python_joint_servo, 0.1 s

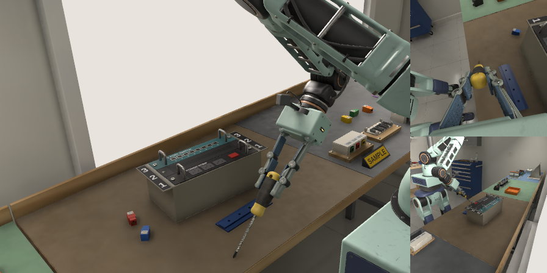R joints -18 57 -57 123 74 93 0, 370 4 130, -1 71 -70, 100 0 0, 31. Torso joints 453. Base. Camera -154 602 639, 70 -57 -44, -65 -76 -6
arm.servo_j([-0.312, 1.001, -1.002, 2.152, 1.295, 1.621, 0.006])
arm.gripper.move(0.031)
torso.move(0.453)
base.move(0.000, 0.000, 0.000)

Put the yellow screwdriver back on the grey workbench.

arm.servo_j([-0.259, 1.063, -0.975, 2.118, 1.316, 1.621, -0.033])
arm.gripper.move(0.000)
